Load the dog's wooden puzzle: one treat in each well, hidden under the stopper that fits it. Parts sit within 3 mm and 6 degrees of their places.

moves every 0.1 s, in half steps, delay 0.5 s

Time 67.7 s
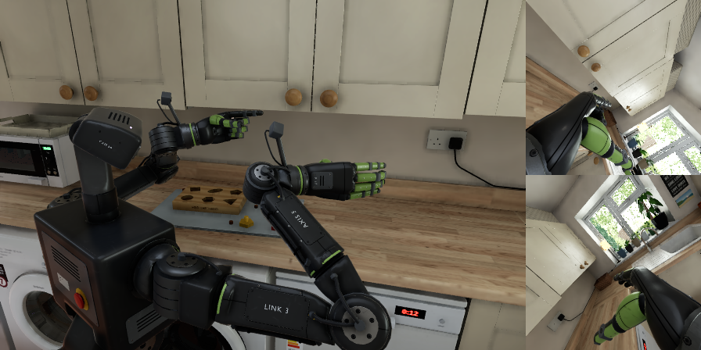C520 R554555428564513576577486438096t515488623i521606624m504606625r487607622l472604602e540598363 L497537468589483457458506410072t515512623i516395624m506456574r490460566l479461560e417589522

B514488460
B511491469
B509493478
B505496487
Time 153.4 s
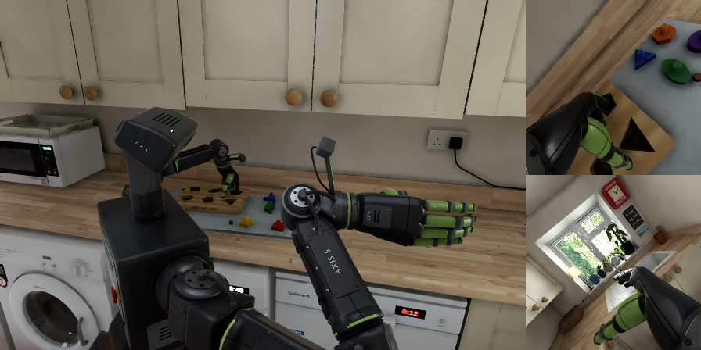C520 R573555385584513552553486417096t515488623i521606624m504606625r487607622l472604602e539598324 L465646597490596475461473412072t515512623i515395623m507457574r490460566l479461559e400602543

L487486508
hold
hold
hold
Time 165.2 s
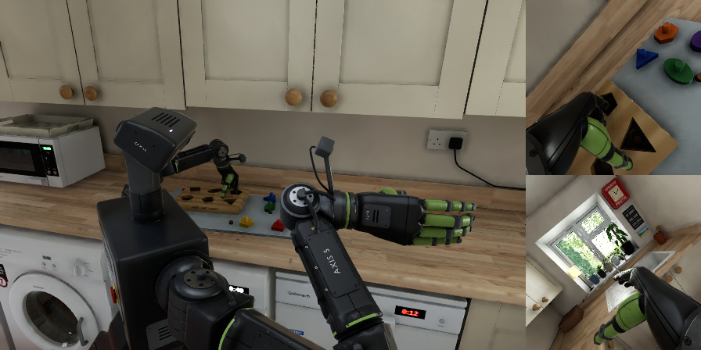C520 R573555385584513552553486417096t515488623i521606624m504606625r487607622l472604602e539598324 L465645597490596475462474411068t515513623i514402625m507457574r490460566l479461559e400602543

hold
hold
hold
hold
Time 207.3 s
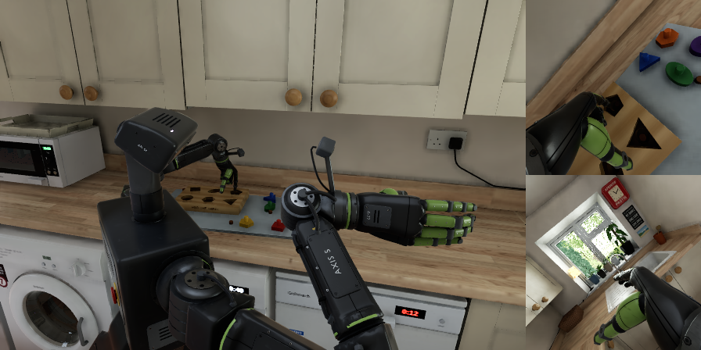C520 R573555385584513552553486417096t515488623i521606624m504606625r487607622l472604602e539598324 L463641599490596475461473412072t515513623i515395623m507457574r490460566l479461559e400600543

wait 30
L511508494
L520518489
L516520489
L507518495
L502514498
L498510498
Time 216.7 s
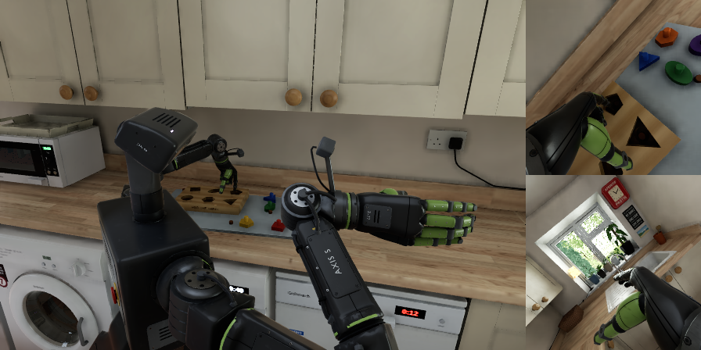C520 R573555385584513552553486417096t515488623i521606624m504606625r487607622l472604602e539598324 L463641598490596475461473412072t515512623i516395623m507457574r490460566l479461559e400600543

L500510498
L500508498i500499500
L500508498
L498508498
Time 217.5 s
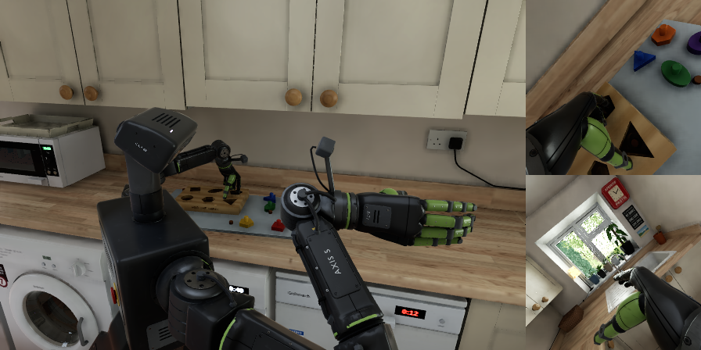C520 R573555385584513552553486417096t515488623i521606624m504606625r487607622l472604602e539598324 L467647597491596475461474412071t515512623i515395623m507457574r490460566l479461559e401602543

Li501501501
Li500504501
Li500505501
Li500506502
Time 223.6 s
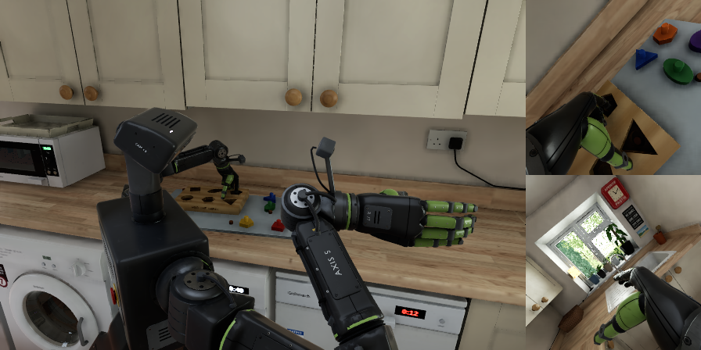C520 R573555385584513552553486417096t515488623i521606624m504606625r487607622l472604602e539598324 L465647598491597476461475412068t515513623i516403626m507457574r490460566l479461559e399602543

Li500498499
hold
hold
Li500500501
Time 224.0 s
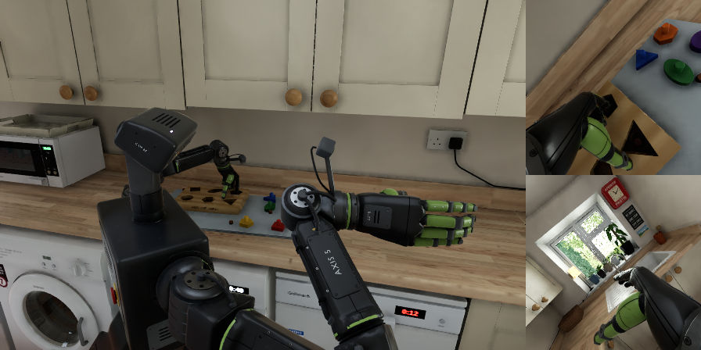C520 R573555385584513552553486417096t515488623i521606624m504606625r487607622l472604602e539598324 L465646598491597476461474412068t515513623i515402626m507457574r490460566l479461559e400602543

Li500501501
Li500502500
Li500501500
hold
hold
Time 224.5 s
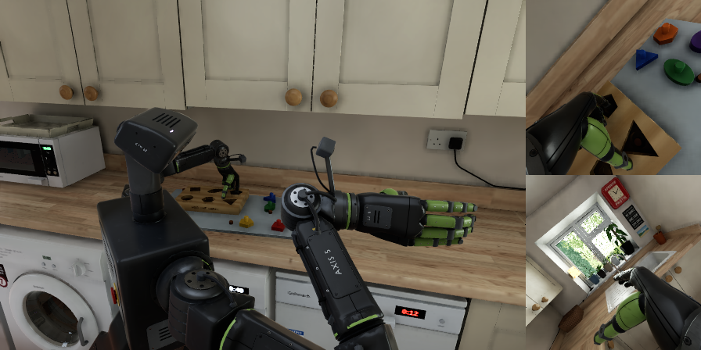C520 R573555385584513552553486417096t515488623i521606624m504606625r487607622l472604602e539598324 L465646598491597476461474412069t515513623i515401625m507457574r490460566l479461559e400602543

hold
hold
hold
hold
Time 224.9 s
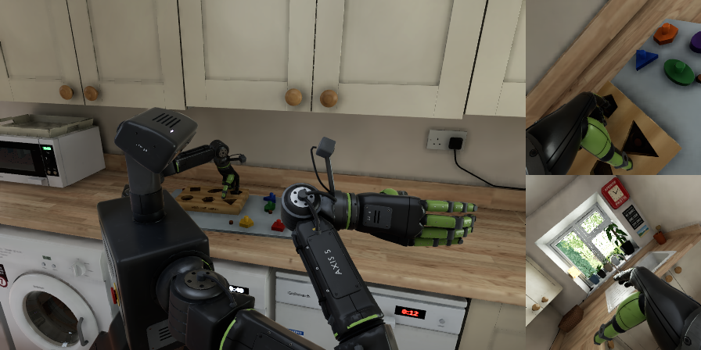C520 R573555385584513552553486417096t515488623i521606624m504606625r487607622l472604602e539598324 L465646598491597476461474412068t515513623i515402625m507457574r490460566l479461559e400602543

hold
hold
Li501500500
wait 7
Li499500500
hold
hold
hold
hold
Li501500500
hold
hold
L496500499
L498496498
L498488498
L498480498i500501500
L492472499i499495499
L486470500i499493498
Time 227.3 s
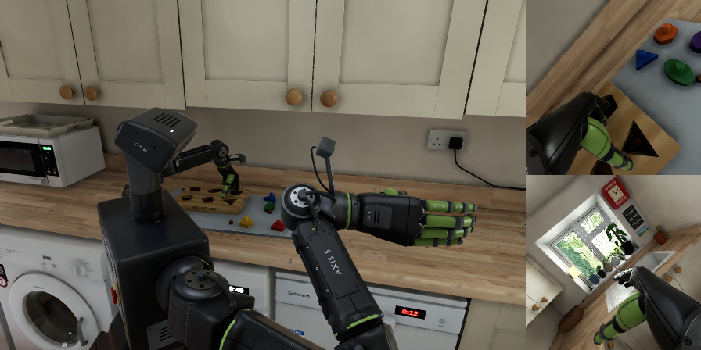C520 R573555385584513552553486417096t515488623i521606624m504606625r487607622l472604602e539598324 L465646598491597476461474412068t515513623i515402626m507457574r490460566l479461559e400602543

L488478500
hold
Li500497499
hold
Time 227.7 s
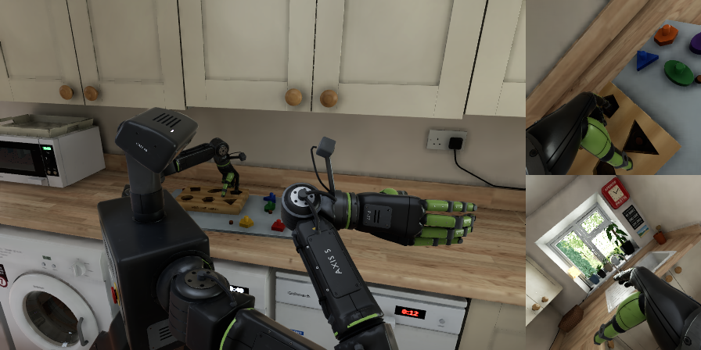C520 R573555385584513552553486417096t515488623i521606624m504606625r487607622l472604602e539598324 L465644598490596475461473412068t515513623i516402626m507457574r490460566l479461559e401602543

hold
hold
hold
hold
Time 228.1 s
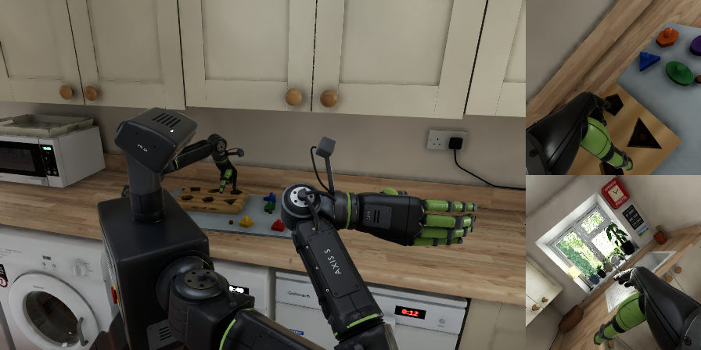C520 R573555385584513552553486417096t515488623i521606624m504606625r487607622l472604602e539598324 L463641599490596475461473412070t515513623i515398625m507457574r490460566l479461559e400601543

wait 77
L505502495
L513506492
L514510490
L512512488
L508512489
L505510493
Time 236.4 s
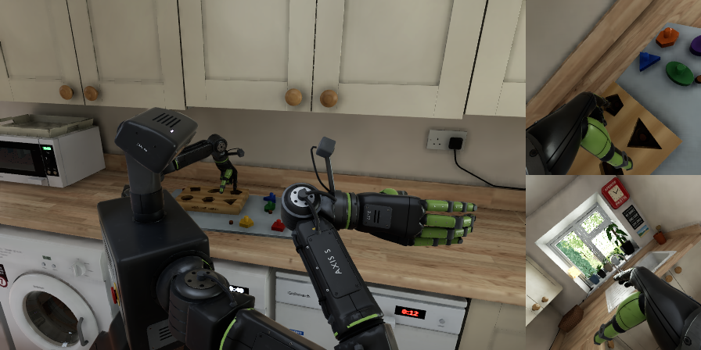C520 R573555385584513552553486417096t515488623i521606624m504606625r487607622l472604602e539598324 L463641599490596475461473412071t515512623i515395624m507457574r490460566l479461559e400601543

L502508498
L500506498
hold
hold
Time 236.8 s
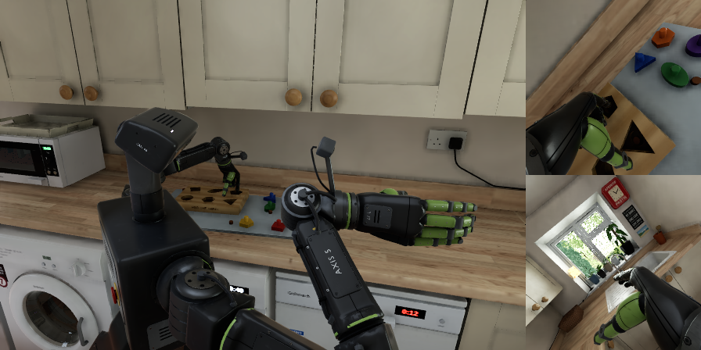C520 R573555385584513552553486417096t515488623i521606624m504606625r487607622l472604602e539598324 L466644597490596475461473412071t515512623i515395624m507457574r490460566l479461559e401601543

hold
Li501499500
hold
hold
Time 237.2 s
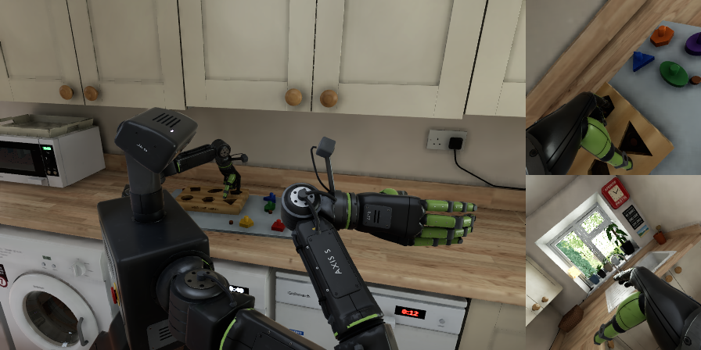C520 R573555385584513552553486417096t515488623i521606624m504606625r487607622l472604602e539598324 L467646597490596475461473412072t515512623i514395624m507457574r490460566l479461559e401602543

Li502500500
hold
hold
hold
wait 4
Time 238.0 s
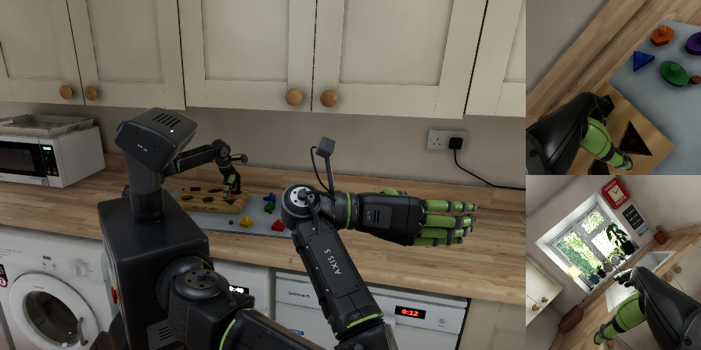C520 R573555385584513552553486417096t515488623i521606624m504606625r487607622l472604602e539598324 L467646597490596475461473412072t515512623i515394623m507457574r490460566l479461559e401602543

hold
Li502501500
L500500498
L498504498
L496504499i502502501
L496504499i502504502
L496500501i501506502
L494502501i501507502
L494502501i501508502
L492502501i500508502
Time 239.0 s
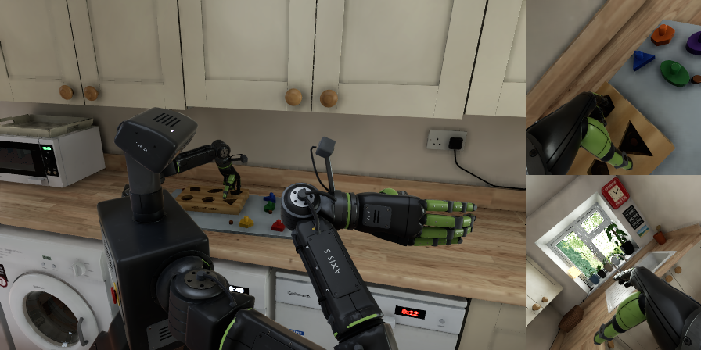C520 R573555385584513552553486417096t515488623i521606624m504606625r487607622l472604602e539598324 L466646597490596475461473412072t515512623i515394623m507457574r490460566l479461559e401602543

L492502501i500509502
L490502502i499508502
L490500502i499508502
L492496501
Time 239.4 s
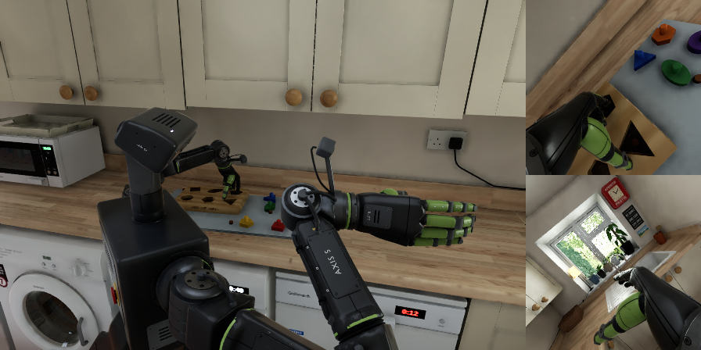C520 R573555385584513552553486417096t515488623i521606624m504606625r487607622l472604602e539598324 L466647597491597476461474412070t515512623i516397624m507457574r490460566l479461559e400602543

L492490501
L494484501
L494478499i499502500e500488502
L496476499i499495499
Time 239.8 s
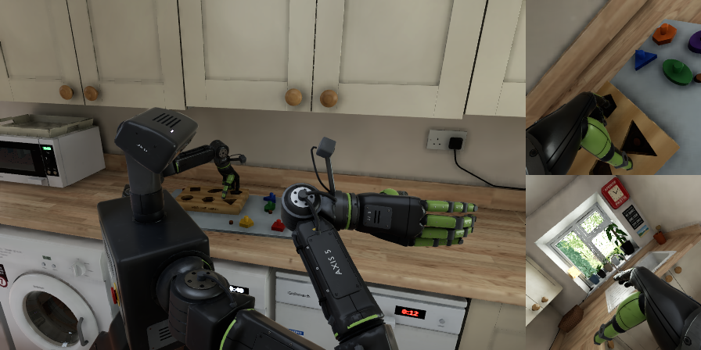C520 R573555385584513552553486417096t515488623i521606624m504606625r487607622l472604602e539598324 L465646598491597476460474412067t515512623i516403626m507457574r490460566l479461559e400602543

L494478499i500488497
L496484499i500488497
L496488499
L498494498
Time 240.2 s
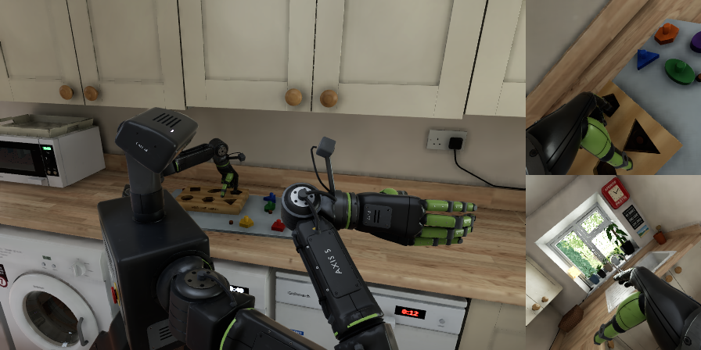C520 R573555385584513552553486417096t515488623i521606624m504606625r487607622l472604602e539598324 L464645598490596475461473412065t515513623i516408627m507457574r490460566l479461559e400602543

hold
hold
hold
hold
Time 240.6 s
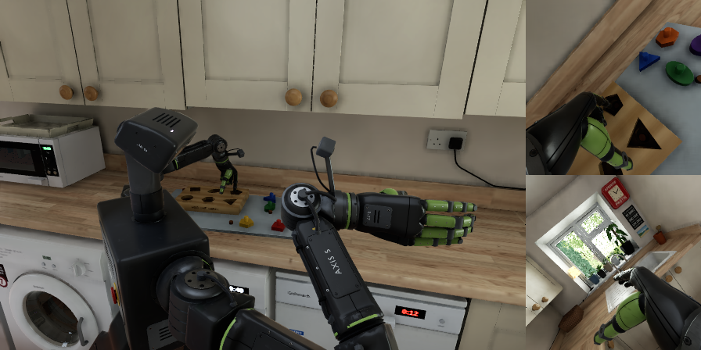C520 R573555385584513552553486417096t515488623i521606624m504606625r487607622l472604602e539598324 L463641599490596475461473412071t515513623i515396624m507457574r490460566l479461559e400600543

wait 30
L505502493
L510508488
L512512486
L508512487
L504512489
L501512494
L500510498
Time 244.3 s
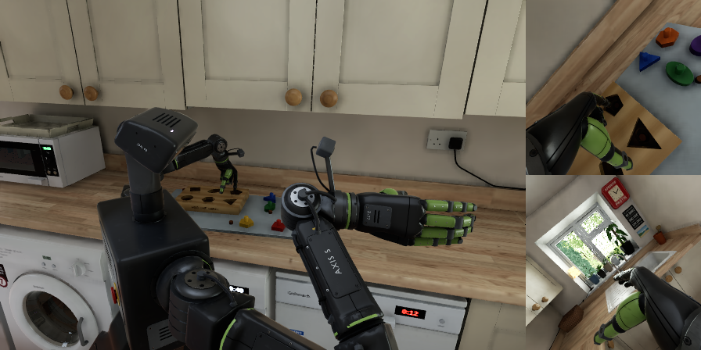C520 R573555385584513552553486417096t515488623i521606624m504606625r487607622l472604602e539598324 L464641598490596475461473412072t515512623i515395624m507457574r490460566l479461559e400600543

L500506498
L500504500
L501502504
L499502506
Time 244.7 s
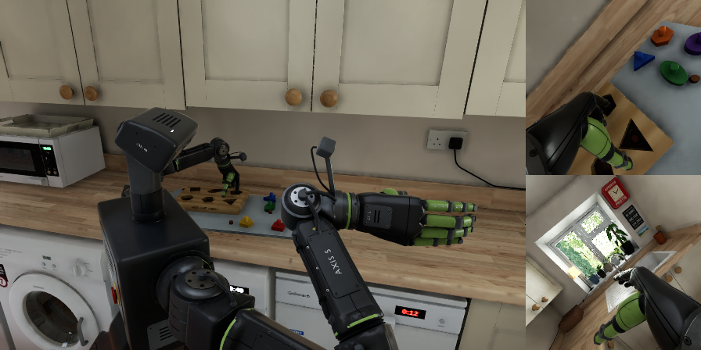C520 R573555385584513552553486417096t515488623i521606624m504606625r487607622l472604602e539598324 L466644596490596475461473412072t515512623i515395624m507457574r490460566l479461559e400601543

L497502507
L495502507i501499500
L495502507
L495500505i500498499
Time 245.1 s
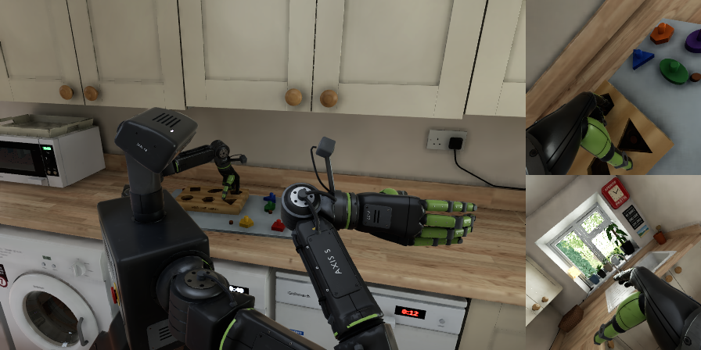C520 R573555385584513552553486417096t515488623i521606624m504606625r487607622l472604602e539598324 L466647596490596475461473412072t515512623i515395624m507457574r490460566l479461559e400601543

L495500505
L495500505
L495500505i499496498
hold
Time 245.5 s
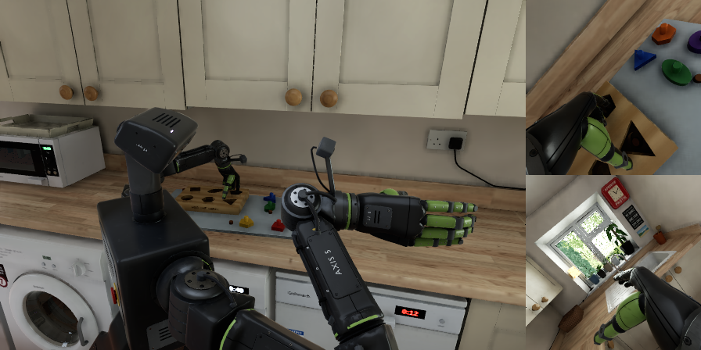C520 R573555385584513552553486417096t515488623i521606624m504606625r487607622l472604602e539598324 L466647598490596475461474412071t515512623i516395624m507457574r490460566l479461559e401601543

L496500501i499494497
hold
Li499493497
hold
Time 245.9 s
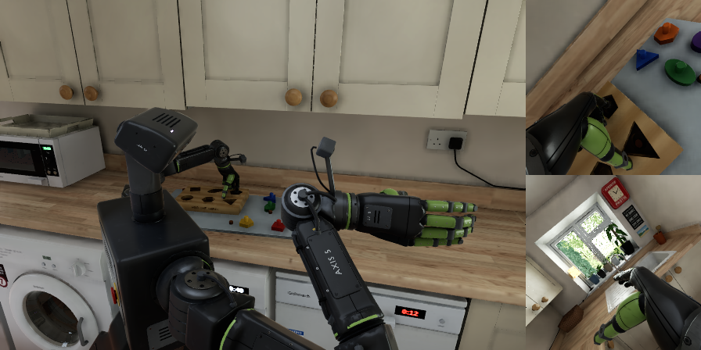C520 R573555385584513552553486417096t515488623i521606624m504606625r487607622l472604602e539598324 L465647599490596475461473412070t515512623i516398625m507457574r490460566l479461559e401602543

Li499493497
hold
hold
Li499495498
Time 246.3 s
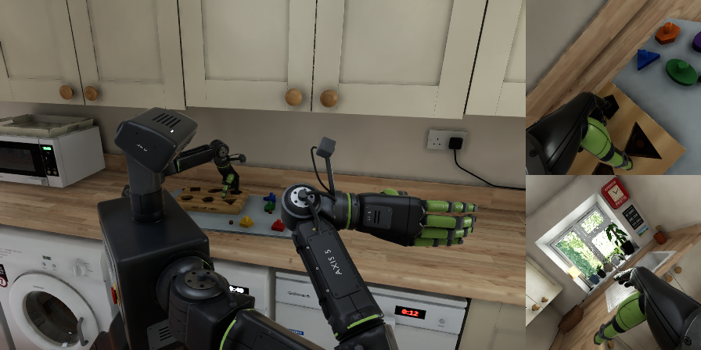C520 R573555385584513552553486417096t515488623i521606624m504606625r487607622l472604602e539598324 L465647599490596475461474412070t515512623i516397625m507457574r490460566l479461559e401602543

hold
hold
hold
hold
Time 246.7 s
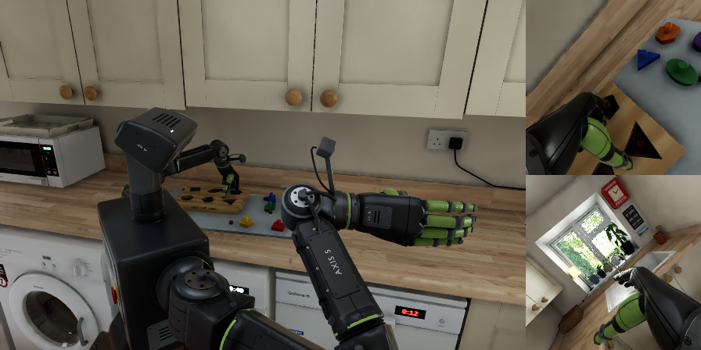C520 R573555385584513552553486417096t515488623i521606624m504606625r487607622l472604602e539598324 L465647599490596475461474412072t515512623i515394624m507457574r490460566l479461559e401602543

Li500497499
hold
hold
Li500498499
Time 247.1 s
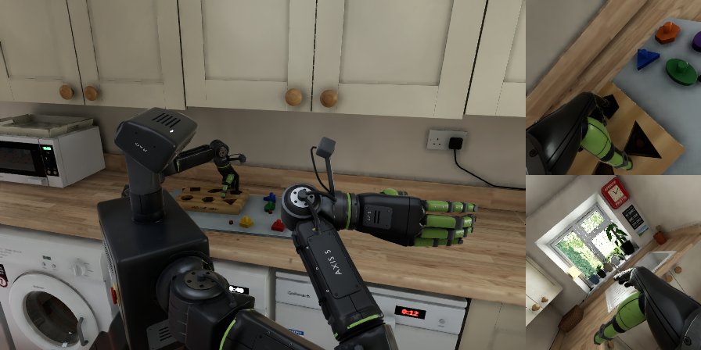C520 R573555385584513552553486417096t515488623i521606624m504606625r487607622l472604602e539598324 L465647599490596475461473412072t515512623i515393623m507457574r490460566l479461559e401602543

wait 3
Li500498499
hold
hold
Li501498499
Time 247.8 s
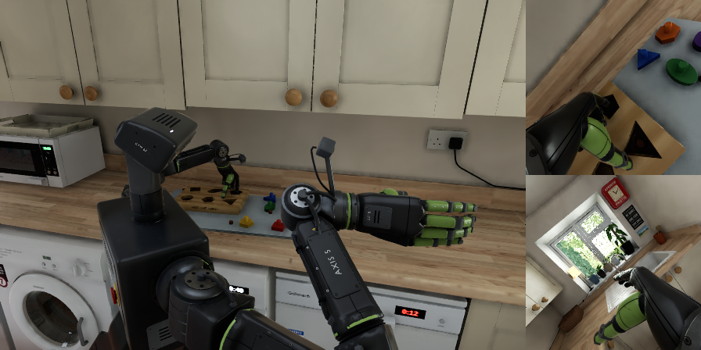C520 R573555385584513552553486417096t515488623i521606624m504606625r487607622l472604602e539598324 L465647599490596475461473412072t515512623i515394623m507457574r490460566l479461559e401602543

hold
Li501500500
Li500502501
Li500504501
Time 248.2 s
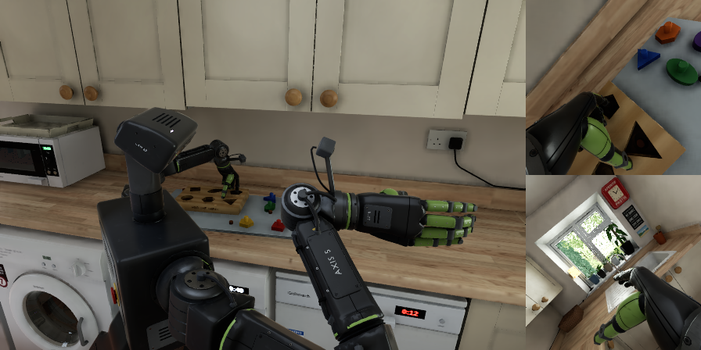C520 R573555385584513552553486417096t515488623i521606624m504606625r487607622l472604602e539598324 L465647599490596475461473412072t515512623i515394623m507457574r490460566l479461559e401602543

Li500505502
Li500506502
Li500506502
Li500507502
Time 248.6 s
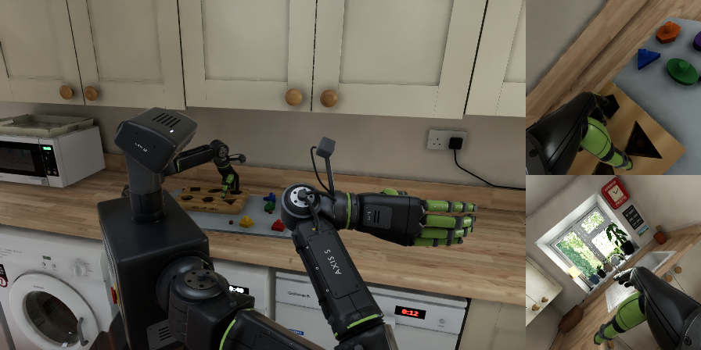C520 R573555385584513552553486417096t515488623i521606624m504606625r487607622l472604602e539598324 L465647599490596475461473412072t515512623i516394623m507457574r490460566l479461559e401602543

Li500506501
Li500505501
L497498494
L499498492
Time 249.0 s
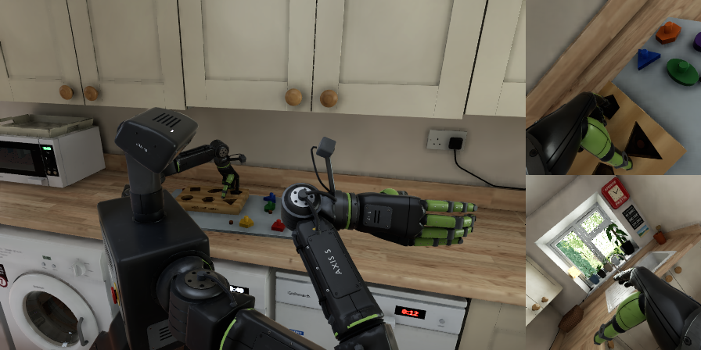C520 R573555385584513552553486417096t515488623i521606624m504606625r487607622l472604602e539598324 L465647600490596475461473412070t515512623i516398625m507457574r490460566l479461559e401602543

L499496492
L499496492
L497492492
L497486494
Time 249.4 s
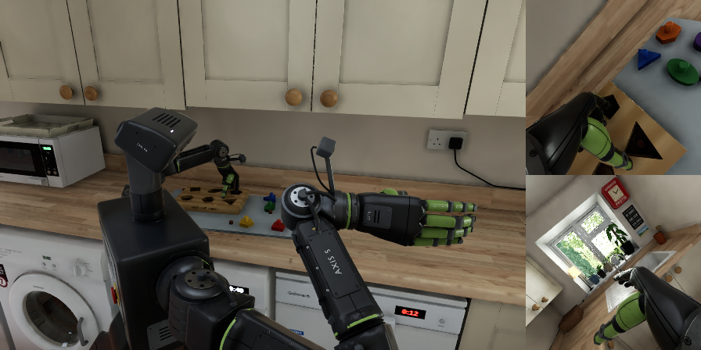C520 R573555385584513552553486417096t515488623i521606624m504606625r487607622l472604602e539598324 L465647600490596475461473412067t515513623i516404626m507457574r490460566l479461559e401602543

L495480497i500502501
L496476499i500492498
L492476499i500490498
L492478499i500491498
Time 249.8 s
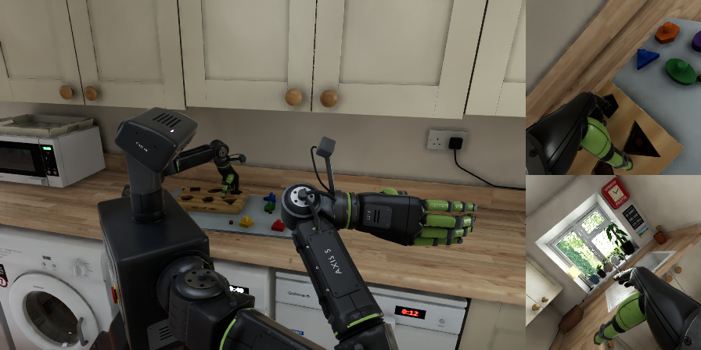C520 R573555385584513552553486417096t515488623i521606624m504606625r487607622l472604602e539598324 L465647599490596475461473412068t515513623i515402625m507457574r490460566l479461559e401601543

L494486499
hold
hold
hold
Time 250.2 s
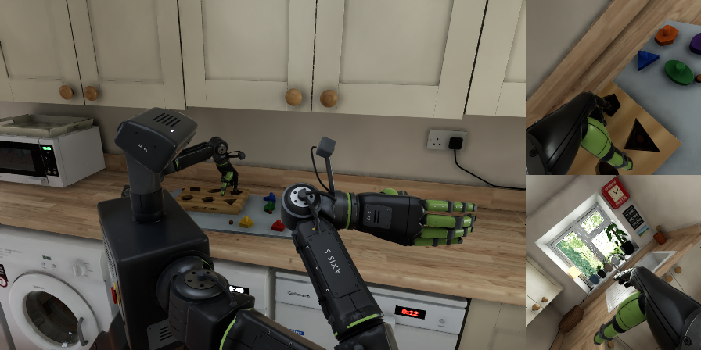C520 R573555385584513552553486417096t515488623i521606624m504606625r487607622l472604602e539598324 L464643598490596475461473412069t515513623i515401626m507457574r490460566l479461559e400601543

hold
hold
hold
hold
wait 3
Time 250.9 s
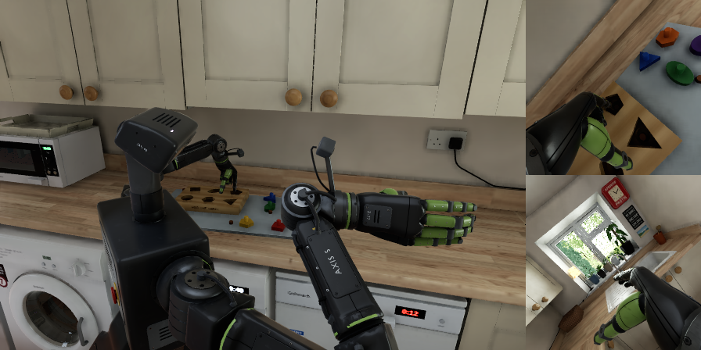C520 R573555385584513552553486417096t515488623i521606624m504606625r487607622l472604602e539598324 L463641598490596475461473412071t515512623i515396624m507457574r490460566l479461559e400600543

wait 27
L501502492
L504508485
L503514483
L502514488
L501512492
L499510496
L500508498
L500506500
L500504500
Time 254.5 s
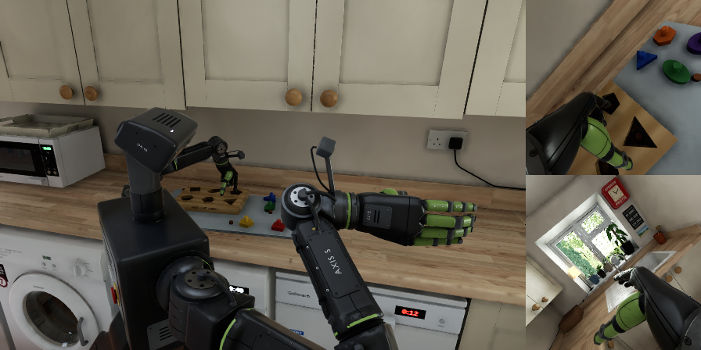C520 R573555385584513552553486417096t515488623i521606624m504606625r487607622l472604602e539598324 L464643596490596475461473412071t515512623i515396624m507457574r490460566l479461559e399601542

L500502502
L501500504i500498499
L501500506
L501500506i500496498
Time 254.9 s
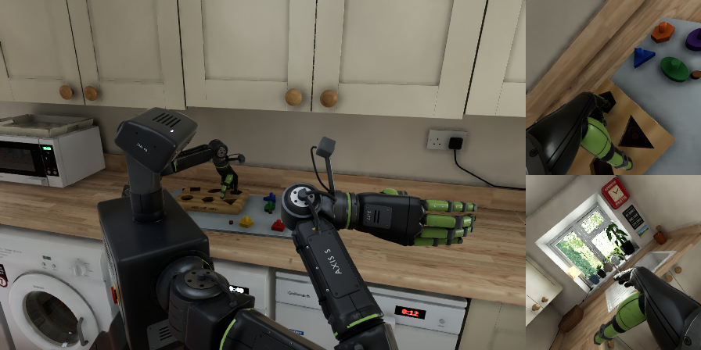C520 R573555385584513552553486417096t515488623i521606624m504606625r487607622l472604602e539598324 L464646596490596475461473412071t515512623i515396624m507457574r490460566l479461559e398601542

L501500506
L501498504i500493497
L500494502
L500488500i500492497
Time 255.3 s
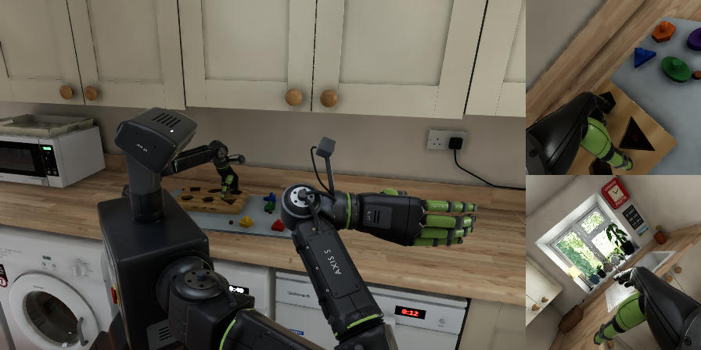C520 R573555385584513552553486417096t515488623i521606624m504606625r487607622l472604602e539598324 L464647596490596475461473412071t515512623i515397625m507457574r490460566l479461559e399601542

L500484500i499493497
L498480502i500498499
L498478502i500501500
L498484500
